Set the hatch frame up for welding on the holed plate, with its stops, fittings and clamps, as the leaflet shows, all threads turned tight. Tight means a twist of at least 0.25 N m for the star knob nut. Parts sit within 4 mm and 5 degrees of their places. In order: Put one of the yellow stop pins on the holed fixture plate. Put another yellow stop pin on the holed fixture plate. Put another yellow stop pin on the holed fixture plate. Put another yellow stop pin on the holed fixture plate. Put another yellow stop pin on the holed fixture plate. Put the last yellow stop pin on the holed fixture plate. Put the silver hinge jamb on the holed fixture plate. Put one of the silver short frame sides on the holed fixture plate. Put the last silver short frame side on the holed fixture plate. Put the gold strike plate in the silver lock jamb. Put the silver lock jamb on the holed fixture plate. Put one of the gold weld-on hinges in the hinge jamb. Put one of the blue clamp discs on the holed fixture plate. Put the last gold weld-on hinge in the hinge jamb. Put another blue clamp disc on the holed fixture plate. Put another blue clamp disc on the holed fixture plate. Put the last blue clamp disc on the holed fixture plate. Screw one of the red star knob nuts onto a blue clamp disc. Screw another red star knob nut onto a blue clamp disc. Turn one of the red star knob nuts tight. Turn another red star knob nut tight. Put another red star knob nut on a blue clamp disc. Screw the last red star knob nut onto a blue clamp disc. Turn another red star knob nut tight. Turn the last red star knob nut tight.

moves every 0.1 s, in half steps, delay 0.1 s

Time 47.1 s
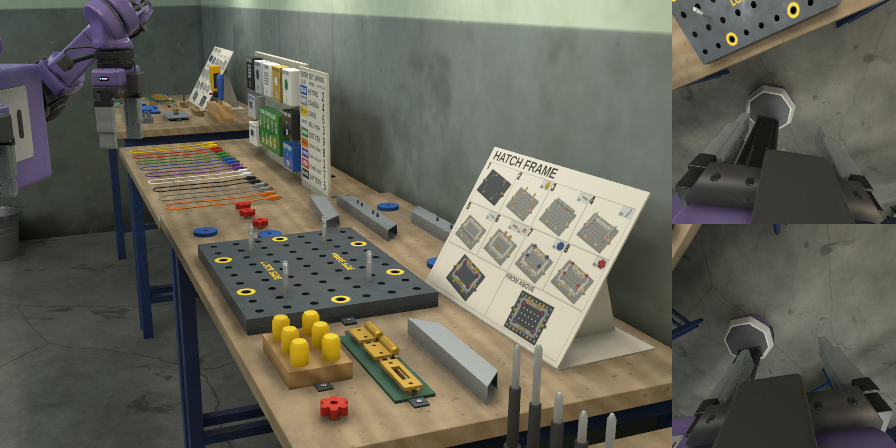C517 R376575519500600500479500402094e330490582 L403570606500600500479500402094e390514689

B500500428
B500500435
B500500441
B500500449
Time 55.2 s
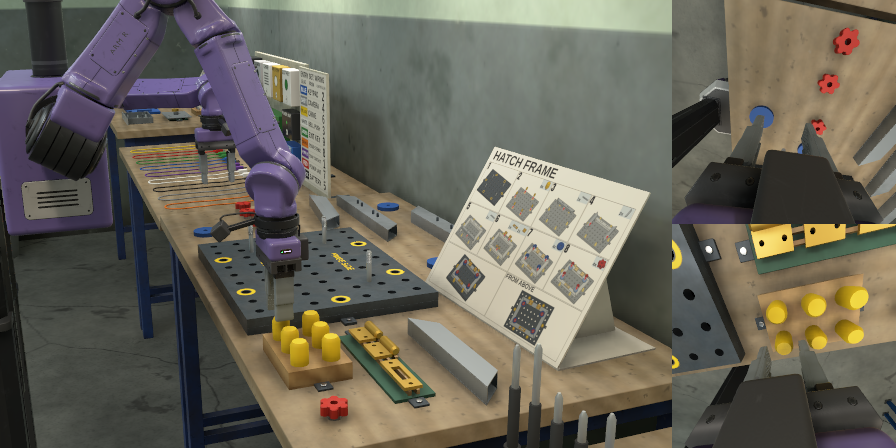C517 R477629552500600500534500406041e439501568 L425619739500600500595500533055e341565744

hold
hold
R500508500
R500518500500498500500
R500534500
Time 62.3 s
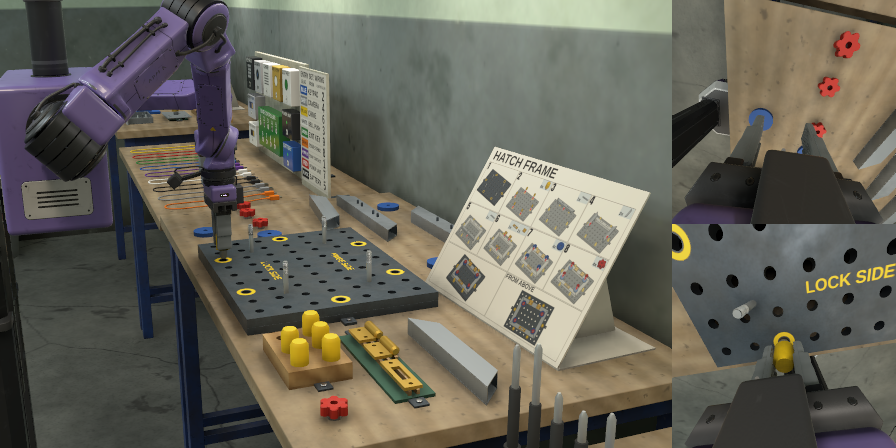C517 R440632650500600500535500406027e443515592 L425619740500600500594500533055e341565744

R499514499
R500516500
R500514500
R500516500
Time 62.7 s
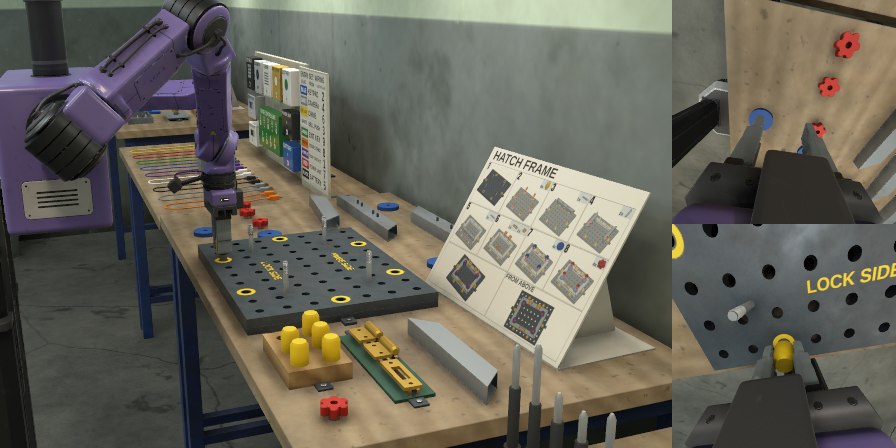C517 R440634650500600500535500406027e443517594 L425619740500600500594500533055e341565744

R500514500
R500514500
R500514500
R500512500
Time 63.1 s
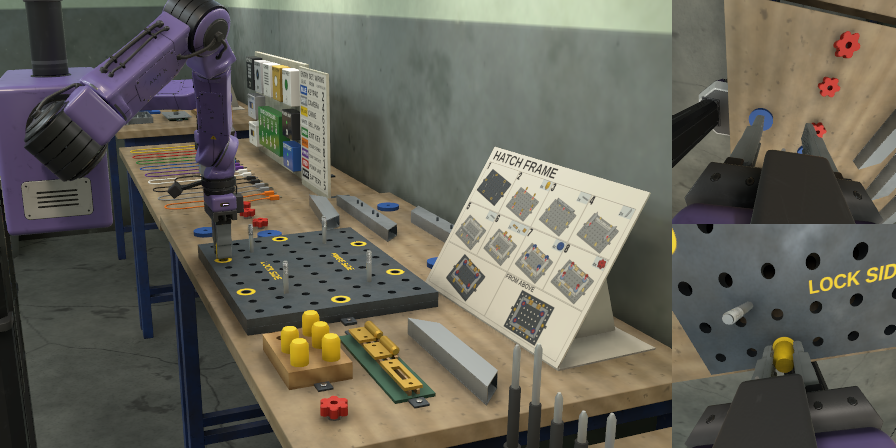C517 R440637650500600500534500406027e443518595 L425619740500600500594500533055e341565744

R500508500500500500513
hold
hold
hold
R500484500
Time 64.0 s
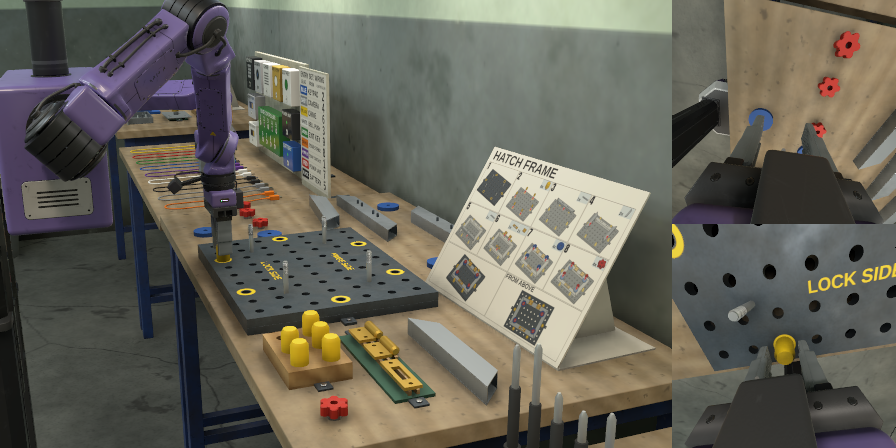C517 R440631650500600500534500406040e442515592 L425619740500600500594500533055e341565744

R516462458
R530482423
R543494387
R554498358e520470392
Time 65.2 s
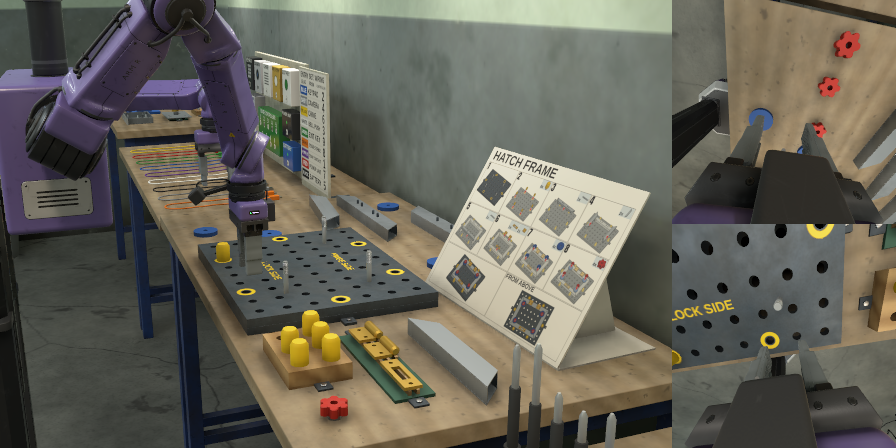C517 R463626590500600501534501406040e444507539 L425619740500600500594500533055e341565744

R563502324e445532355
R563502324e439536366
R565502326e435538383
R562502331e441526416
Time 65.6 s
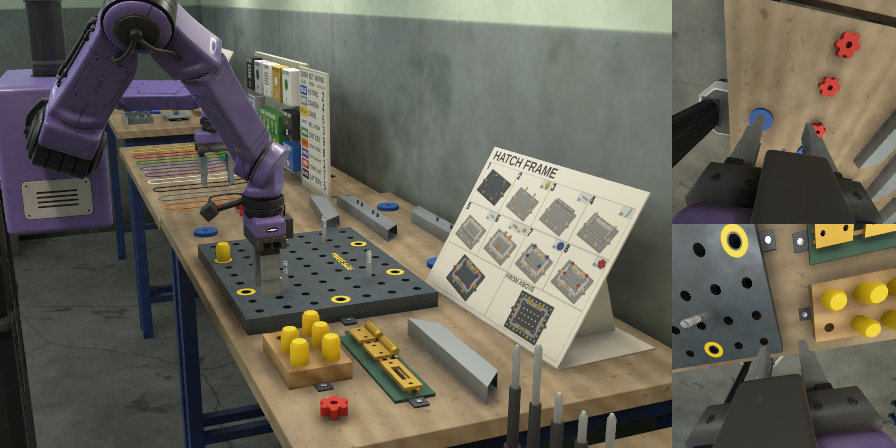C517 R473626564500600501534501406040e435512517 L425619740500600500595500533055e341565744

R555504345e455508454
R544506374e475494488
R535508408e493486510
R523512443e506488519
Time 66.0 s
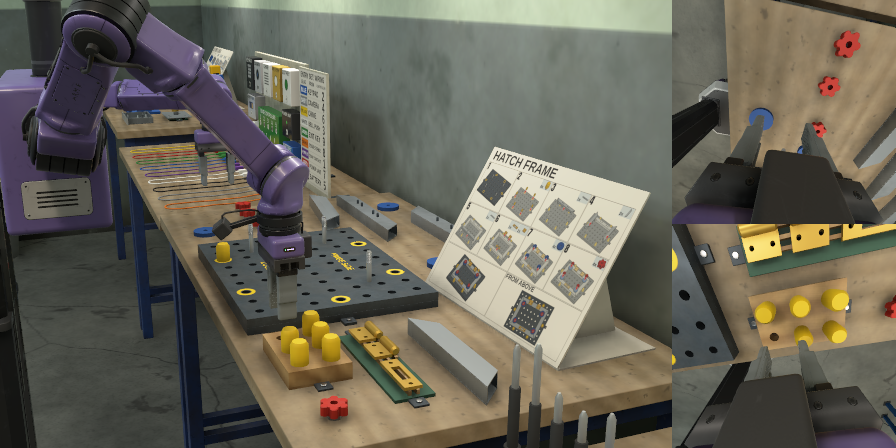C517 R480627544500600501535501406040e430513511 L425619739500600500594500533055e341565744

R514516468e515490522
R506514486
hold
hold
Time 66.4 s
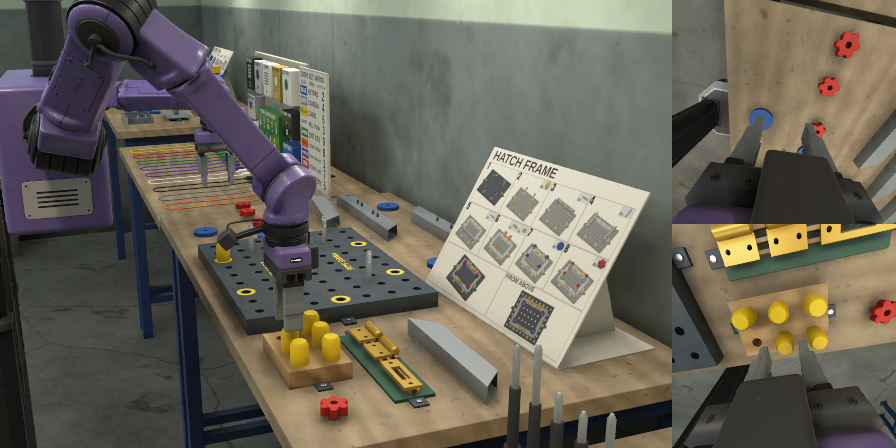C517 R481629540500600500534500406040e431512514 L425619740500600500594500533055e341565744

hold
hold
R501508499
R501518499
R501534499
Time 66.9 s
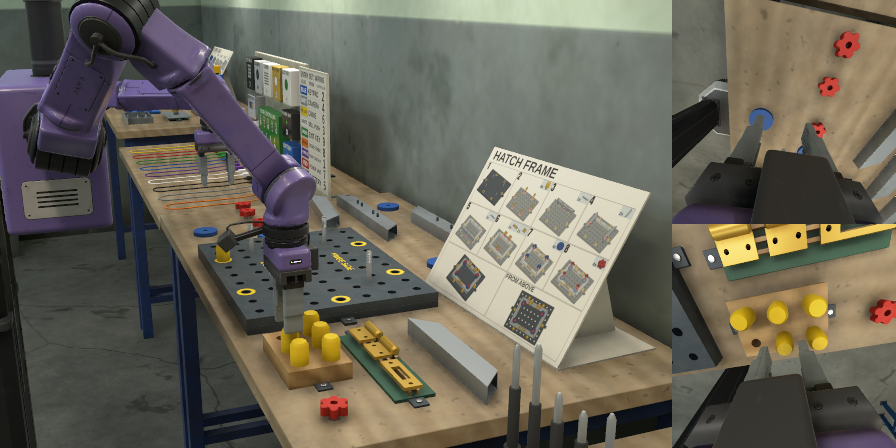C517 R481630540500600500534500406040e432512514 L425619740500600500595500533055e341565744

R501544499
R500544497
R500538500
R499524499
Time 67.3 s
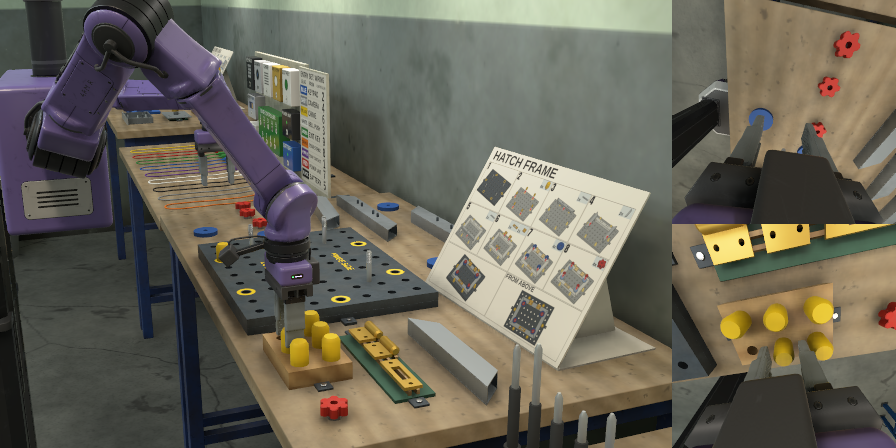C517 R482636540500600500535500406040e436514515 L425619740500600500595500533055e341565744

hold
hold
hold
R500500500
R500500500500502500478
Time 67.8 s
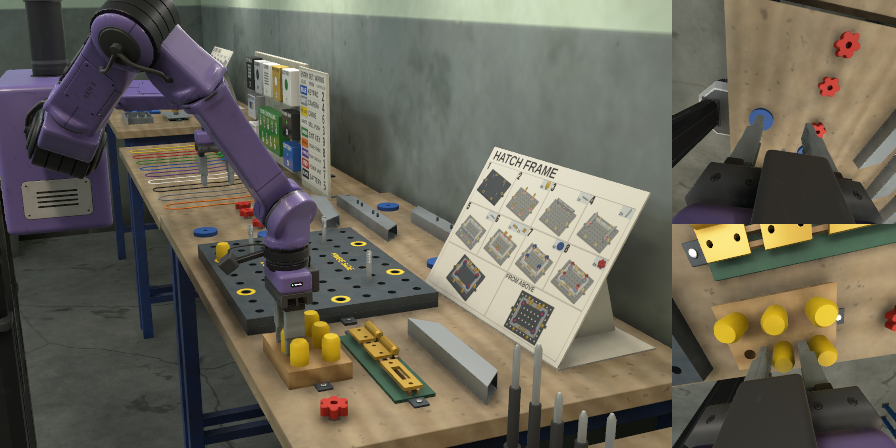C517 R481638540500600500534500406040e438516515 L425619740500600500594500533055e341565744

hold
hold
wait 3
R500486500
R500470500e478488491
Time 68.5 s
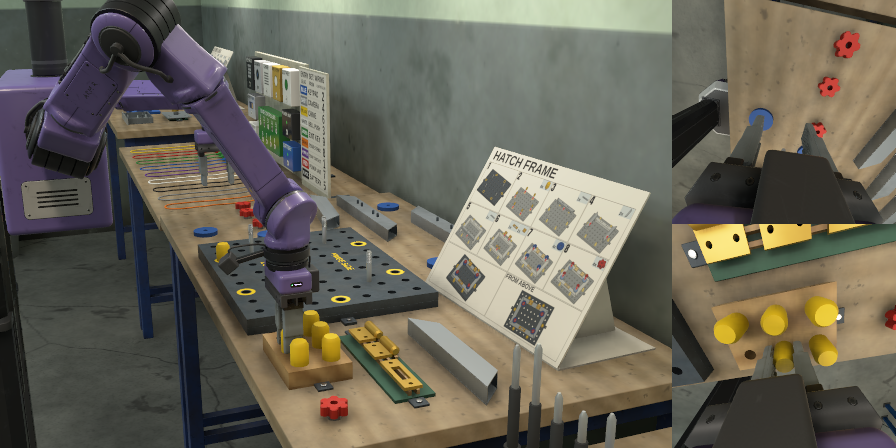C517 R481638540500600500534500406027e438516515 L425619740500600500594500533055e341565744

R500448500e465478492
R500438503e462466503
R492448515e474460524
R486464535
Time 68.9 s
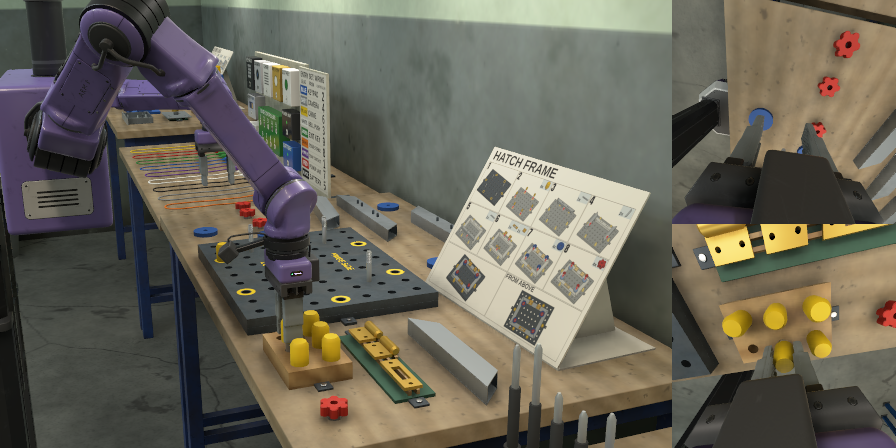C517 R481631540500600500534500406027e433511515 L425619739500600500594500533055e341565744

R473482568
R462492600
R450496628
R441498648e531468602
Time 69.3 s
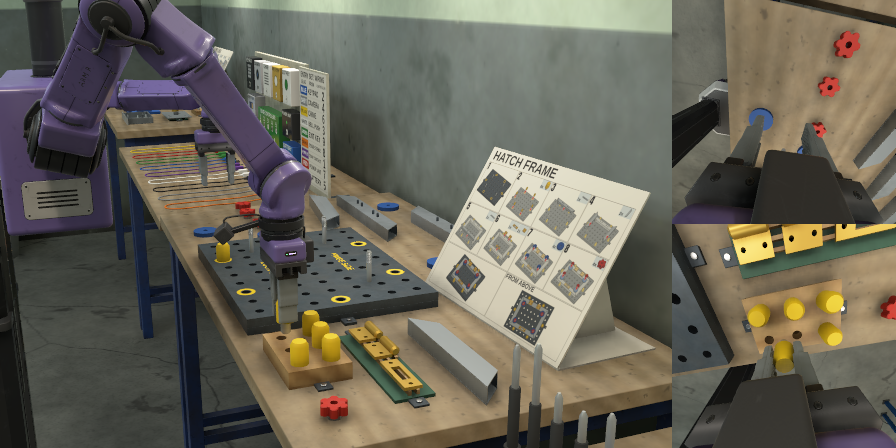C517 R478628550500600500534500406027e435506525 L425619739500600500595500533055e341565744

R434498659e531472613
R433500663e530480612
R433500663e524486617
R434500662e518492620
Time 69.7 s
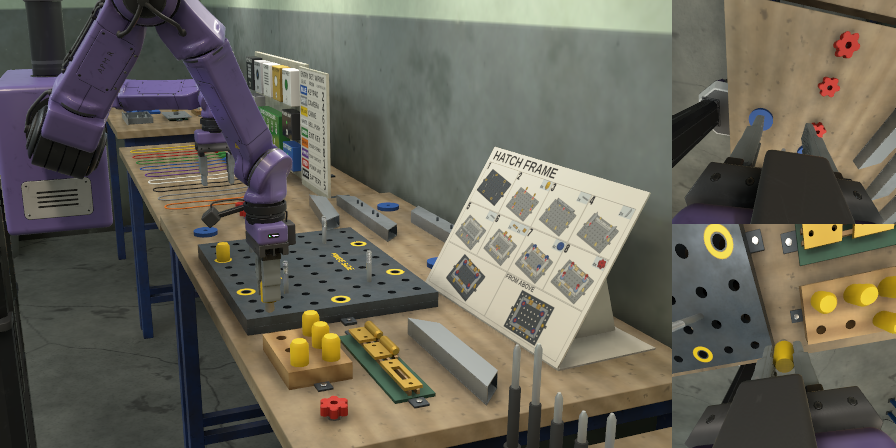C517 R470628570501600499534499406027e438502538 L425619740500600500594500533055e341565744

R438500650e510496614
R444500637
R455504604
R470508574
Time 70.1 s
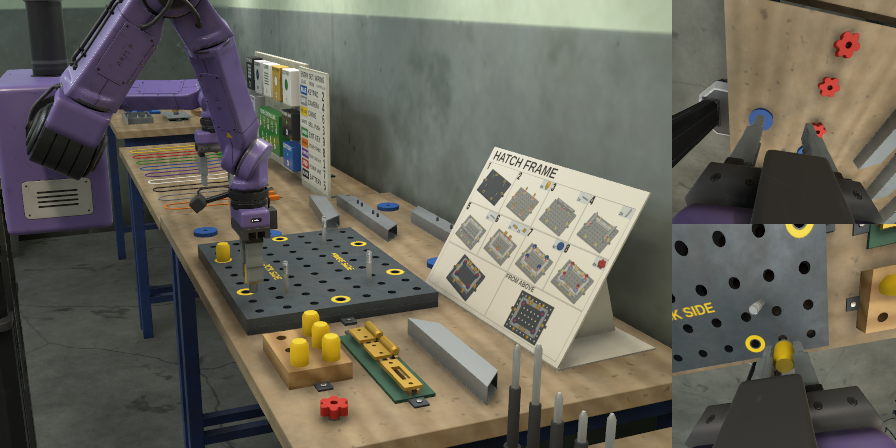C517 R461628593500600499534499406027e440501556 L425619740500600500594500533055e341565744

R484514542
R492516521
R497514508
hold
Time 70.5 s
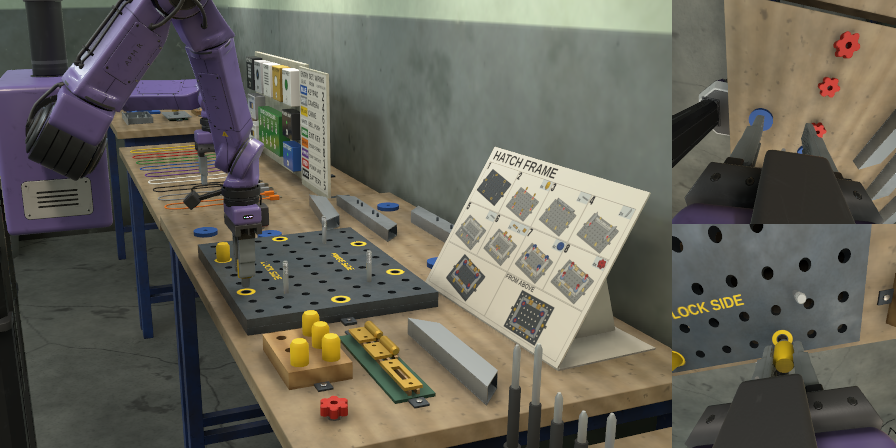C517 R457630602500600500534500406027e441502565 L425619740500600500595500533055e341565744

hold
hold
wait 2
R501502499
R500504500
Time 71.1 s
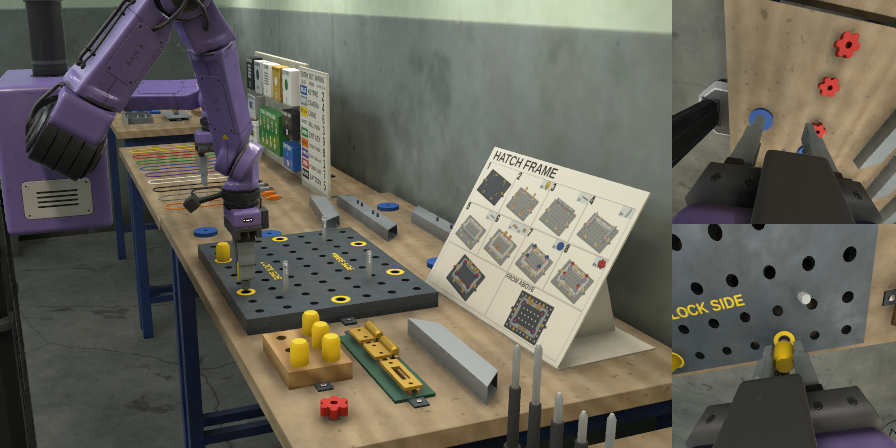C517 R457631603500600500534500406027e441502566 L425619740500600500594500533055e341565744

R500508500
R500512500
R500514500
R500514500
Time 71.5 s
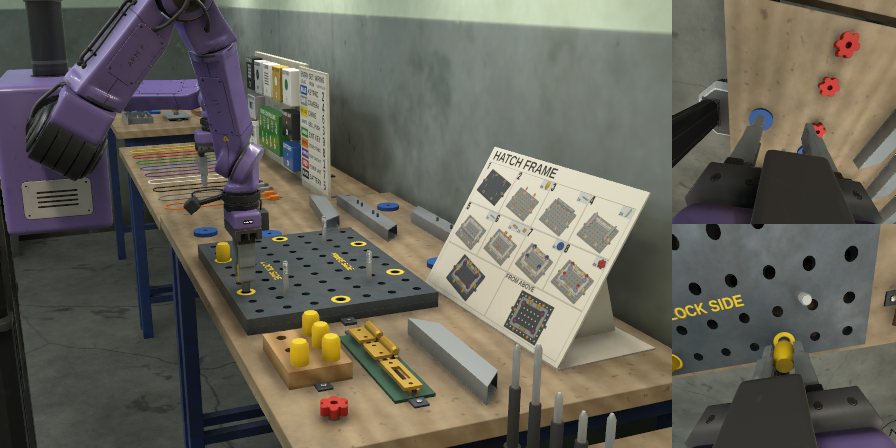C517 R457633603500600500534500406027e442503568 L425619740500600500594500533055e341565744

R500514500
R500516500
R500514500
R500514500
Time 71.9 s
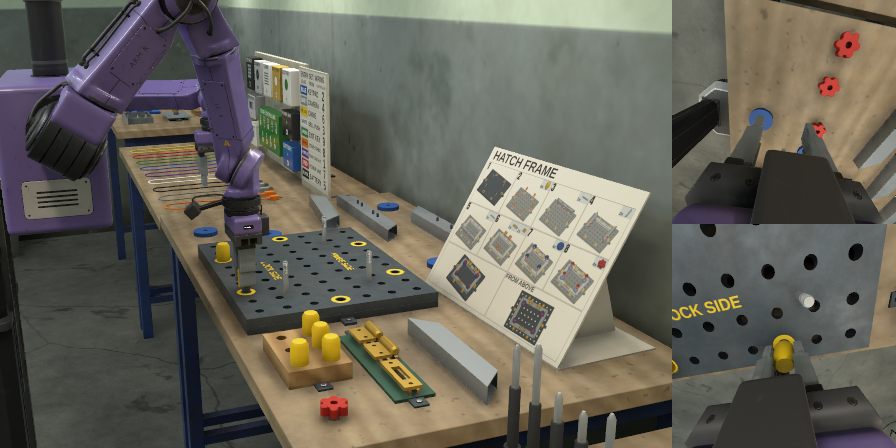C517 R457635603500600500534500406027e443504570 L425619739500600500595500533055e341565744

R500514500
R500512500
hold
R500504500500498500513
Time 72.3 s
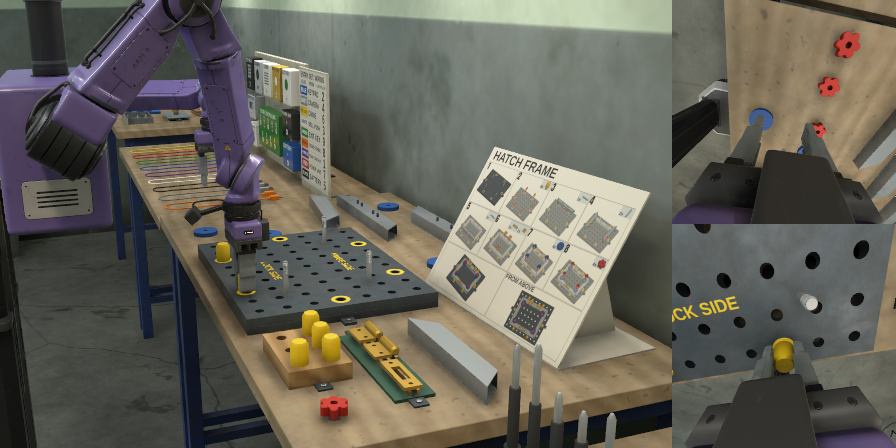C517 R457637603500600500534500406027e444505572 L425619740500600500594500533055e341565744

hold
hold
R500500500500500500500
hold
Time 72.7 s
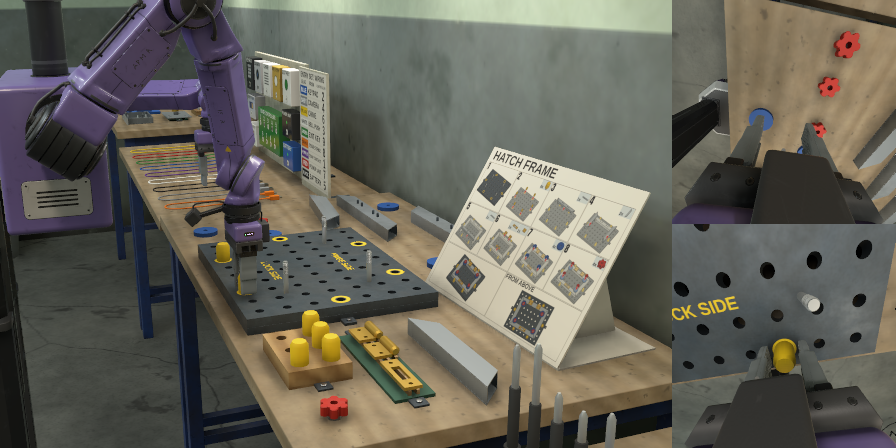C517 R457638603500600500534500406040e444506572 L425619740500600500594500533055e341565744

hold
R499484499
R499468499
R500446500
R500434497e476470435
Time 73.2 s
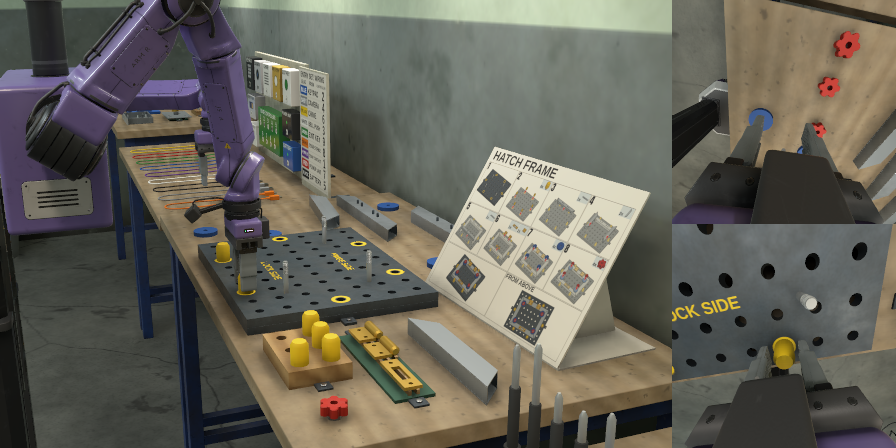C517 R457634603500600500534500406040e442504569 L425619740500600500594500533055e341565744

R505442485
R511460468
R524480437
R536492407
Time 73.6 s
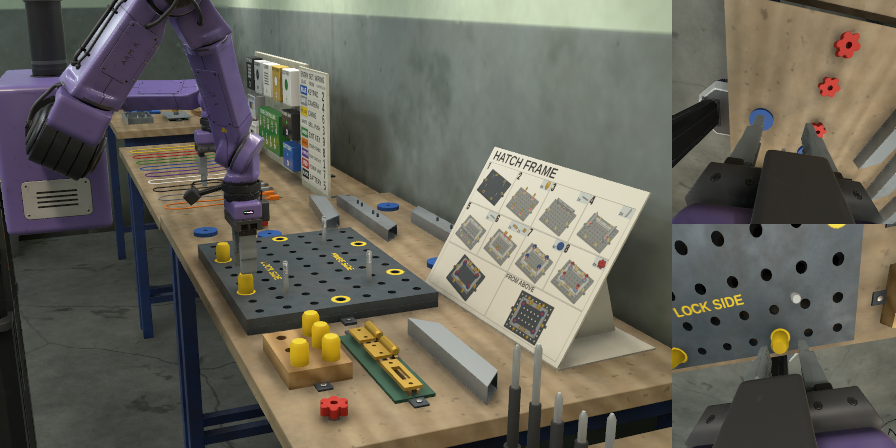C517 R458627600500600500534500406040e440501561 L425619740500600500595500533055e341565744

R549498376e496504395
R557500355e491512378
R558500342e482518369
R560500335e475524370
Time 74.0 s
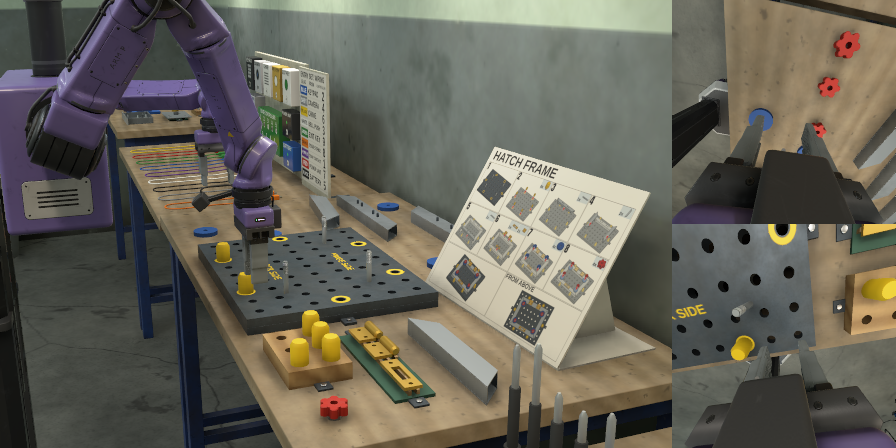C517 R466626580500600501534501406040e438501542 L425619740500600500595500533055e341565744

R562502334e469528376
R562502334e463534384
R562502334e463536395
R560502335e467528427
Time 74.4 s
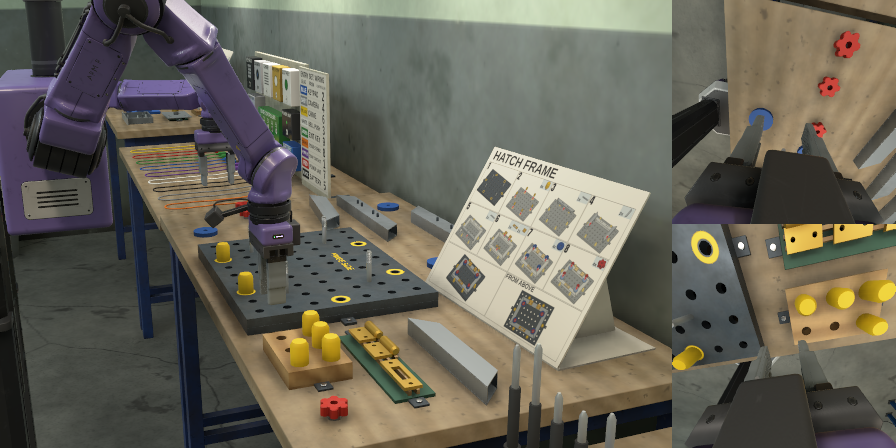C517 R475626558500600501534501406040e435505527 L425619740500600500594500533055e341565744

R555502345e482514462
R552502362e496502493
R541504394e508498509
R531506425e515498516
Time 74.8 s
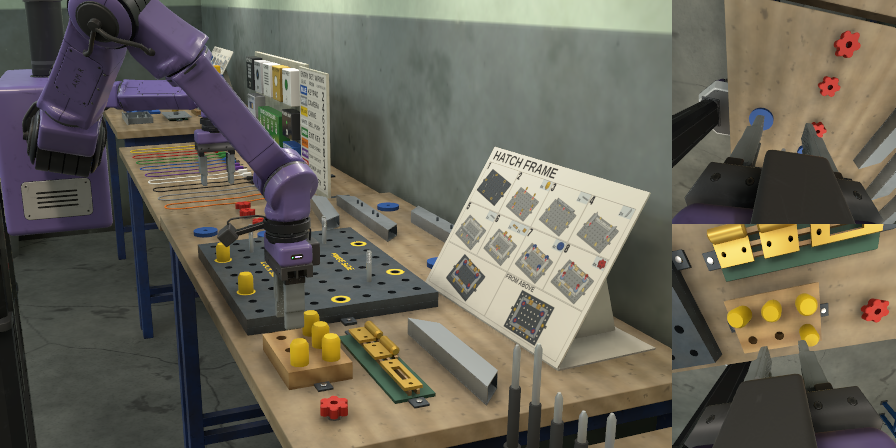C517 R484627534500600501534501406040e431508517 L425619739500600500594500533055e341565744

R517514457
R509516478
R502514490
R502508496
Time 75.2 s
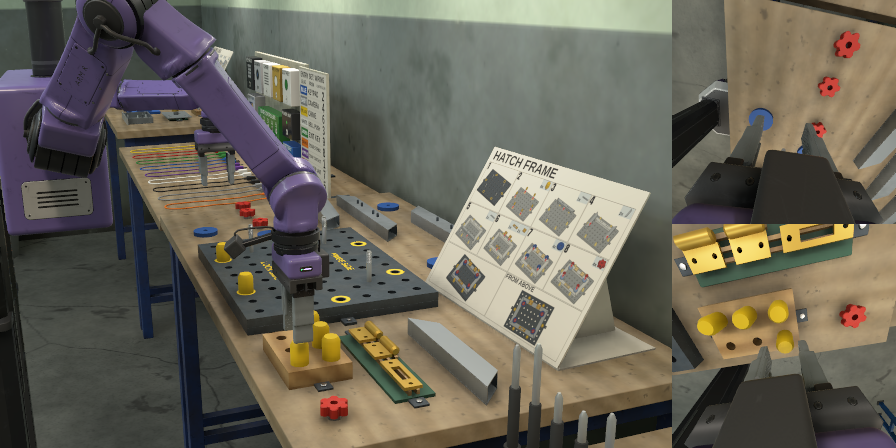C517 R486628528500600500534500406040e433509519 L425619739500600500594500533055e341565744

hold
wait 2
R500508500
R500520500
R500536500
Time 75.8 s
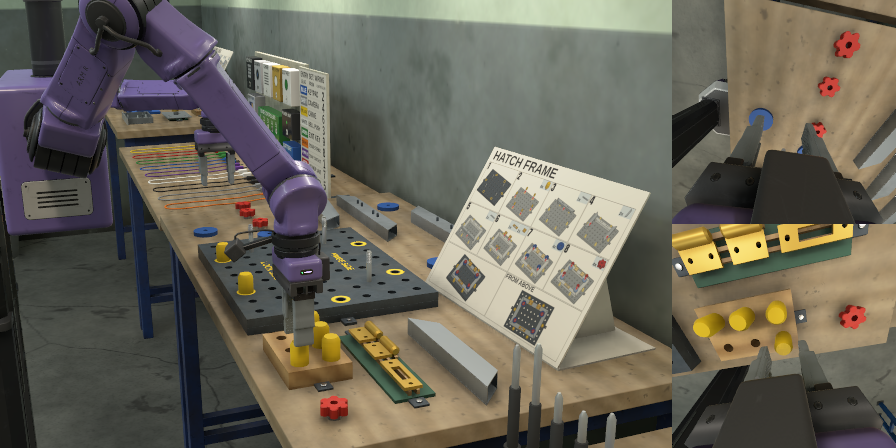C517 R486630528500600500534500406040e434509519 L425619740500600500595500533055e341565744

R501546501
R501546501
R501536501
R500522500
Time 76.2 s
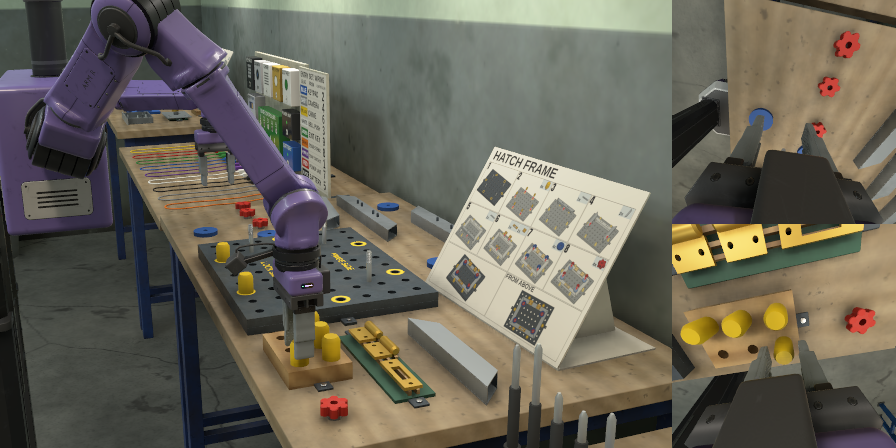C517 R486636528500600500534500406040e439513520 L425619740500600500595500533055e341565744

hold
hold
hold
hold
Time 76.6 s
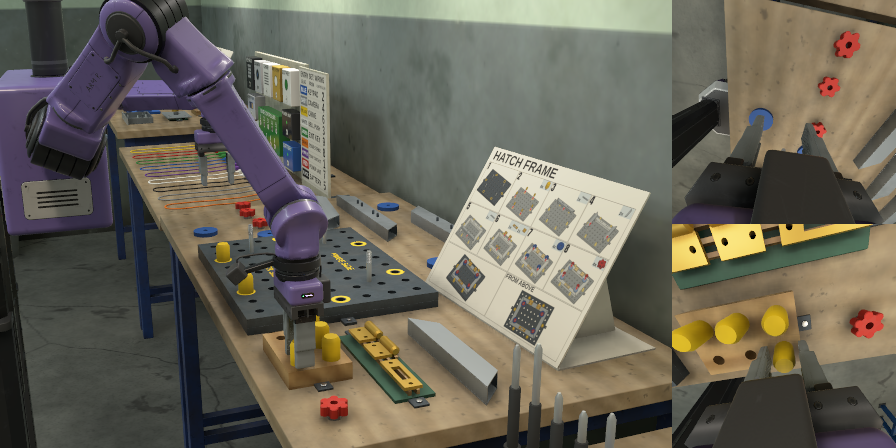C517 R486638528500600500534500406040e439513520 L425619740500600500594500533055e341565744

R500502500500500500478
hold
R500500500
hold
hold
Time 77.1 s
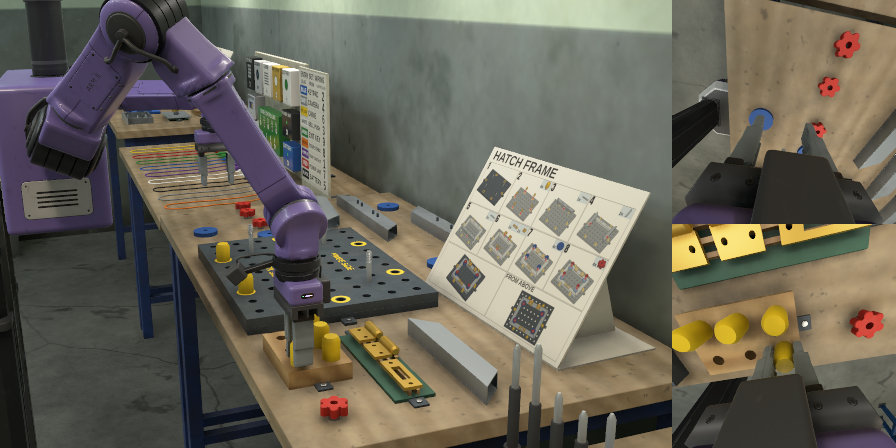C517 R486638528500600500534500406027e440513520 L425619739500600500594500533055e341565744

hold
Re497504491
Re492510480
Re487514468
R500490500
R500472500
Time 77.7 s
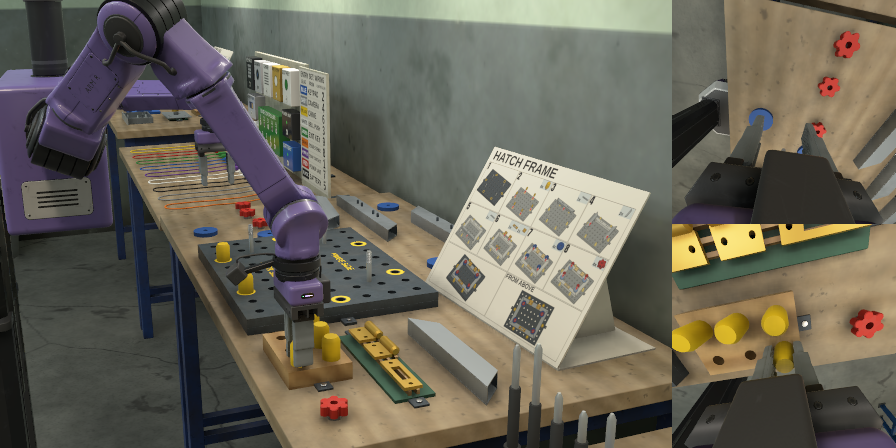C517 R486638528500600500534500406027e438515516 L425619740500600500595500533055e341565744

R500440503
R500408508e448448515
R496386528500496500500
R492380553500492500500e443430550
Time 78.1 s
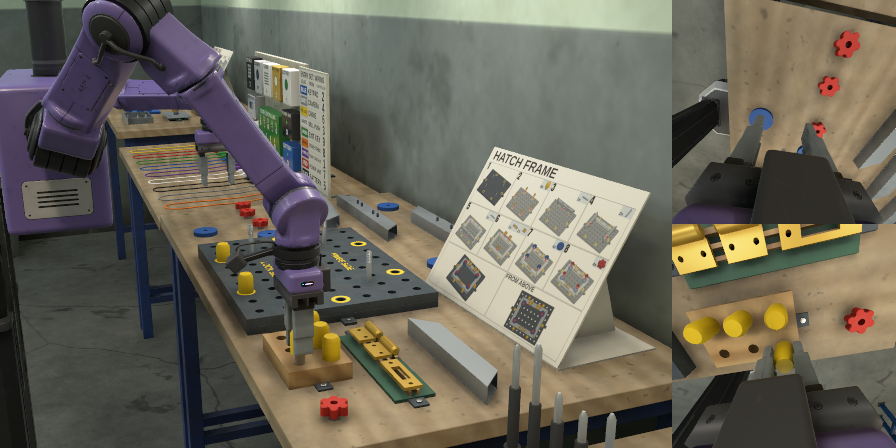C517 R486632528500600500534500406027e434511516 L425619739500600500594500533055e341565744

R487400591500486500500e461434566
R484430627499482501500e484446577
R480460655499478501500
R478482670501476501500
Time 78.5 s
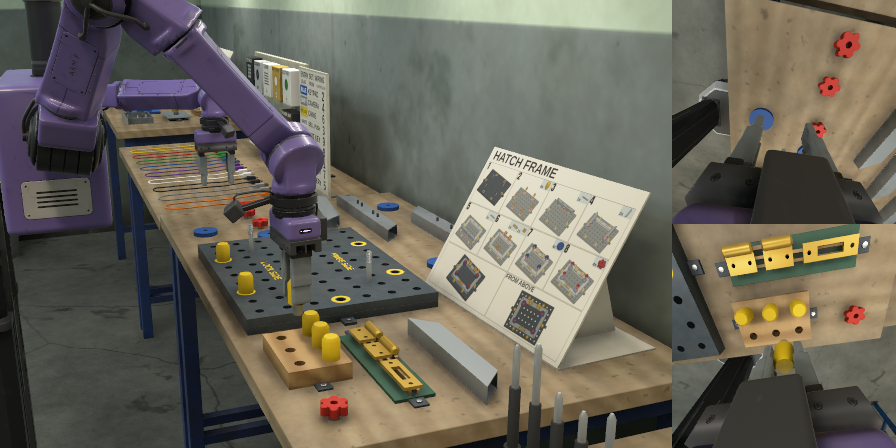C517 R484615542501600500540499409027e427500528 L425619739500600500594500533055e341565744

R475494679501474501500
R475498682501474501500
R473500683501474501500
R475500684503474500500
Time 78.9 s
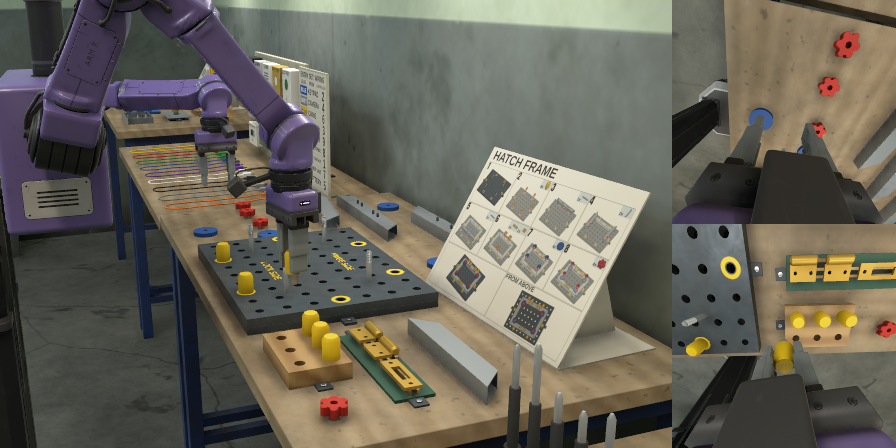C517 R482613565500600499550499414027e431498538 L425619739500600500594500533055e341565744

R473502686503474500500e535508596
R475502684503474500500
R473502686503474500500
R473500686503474500500
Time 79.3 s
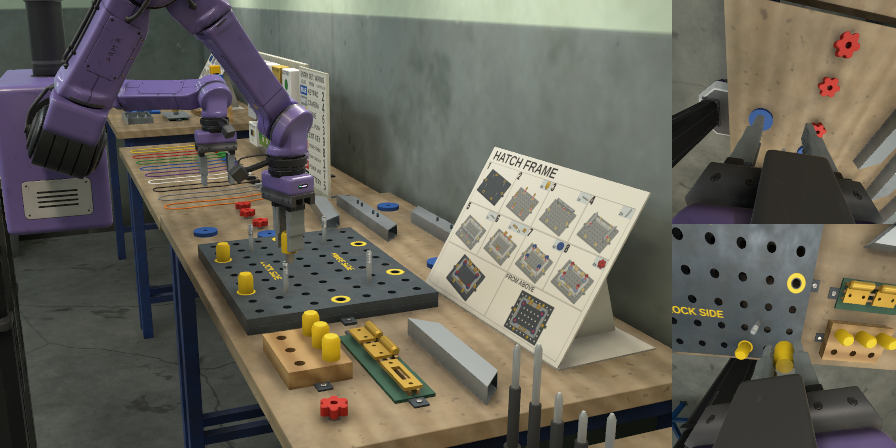C517 R479613592500600499561499421027e436498553 L425619740500600500594500533055e341565744

R473500686501472501500
R473500686501474501500
R473500686501474501500
R473500686503474500500
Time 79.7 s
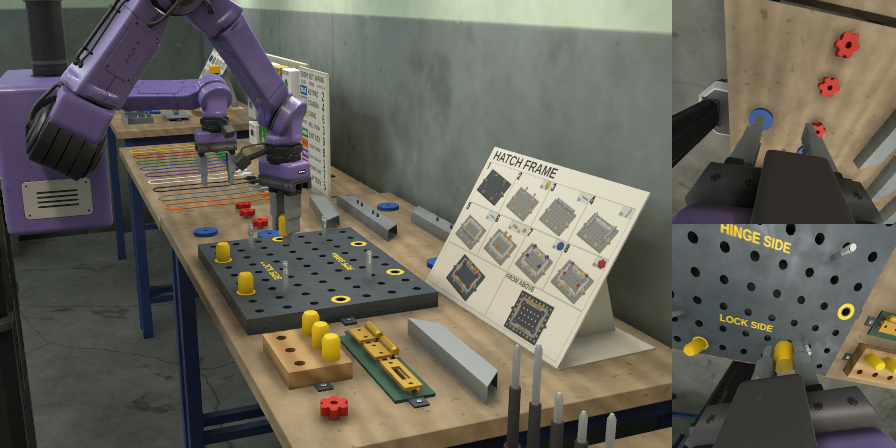C517 R475613619500600499572499430027e439501570 L425619740500600500594500533055e341565744

R473500686503474500500
R472500684503472500500e510568605
R470500686503474500500e520584598
R470502686503472500500e533606589
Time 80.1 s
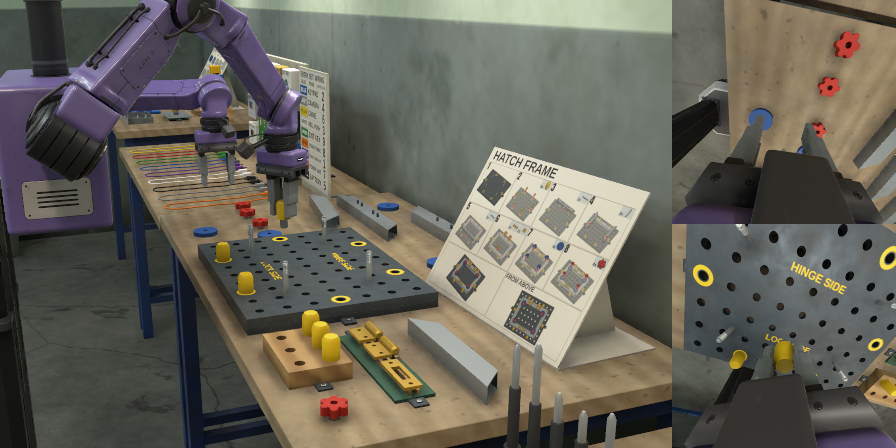C517 R472613646500600499580499441027e440509587 L425619740500600500594500533055e341565744

R473512677503474500500e538626585
R477530663503478500500e531646586
R484558632503484500500e521652576
R490560589503490500500e512622554
